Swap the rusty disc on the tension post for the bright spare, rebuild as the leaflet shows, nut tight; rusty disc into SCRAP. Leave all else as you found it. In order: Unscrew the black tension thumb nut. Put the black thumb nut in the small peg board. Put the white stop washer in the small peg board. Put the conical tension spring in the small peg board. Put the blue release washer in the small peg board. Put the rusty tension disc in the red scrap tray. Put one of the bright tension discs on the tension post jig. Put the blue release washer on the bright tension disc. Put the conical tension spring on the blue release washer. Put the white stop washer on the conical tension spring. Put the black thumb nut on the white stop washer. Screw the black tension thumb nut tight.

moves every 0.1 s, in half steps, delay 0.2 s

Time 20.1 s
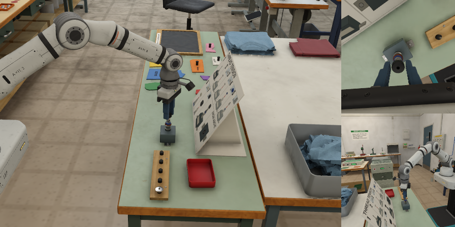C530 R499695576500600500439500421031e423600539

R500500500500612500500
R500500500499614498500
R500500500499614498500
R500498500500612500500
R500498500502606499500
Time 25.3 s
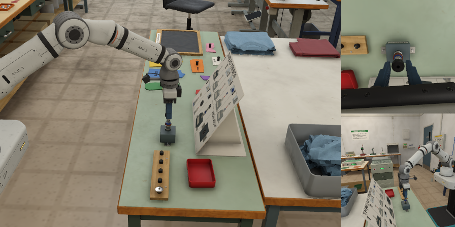C530 R499694576500600500499500600031e423600539

R500498500500612500500
R500500500500612500500
R500500500500612500500
R499500498500614500500
R499498498499614498500
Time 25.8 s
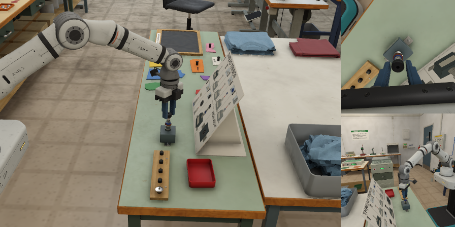C530 R499695576500600500579500561031e423600539

R500500500499612498500
R498498501500612500500
R500500500500612500500
R500500500500614500500
R500500500500614500500
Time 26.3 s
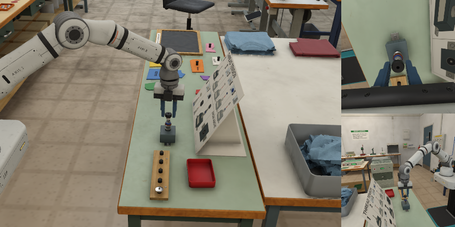C530 R499695576500600500595500468031e423600539

R500498500500612500500
R500498500500612500500
R500500500500612500500
R498500501500614500500
R499500498500614500500
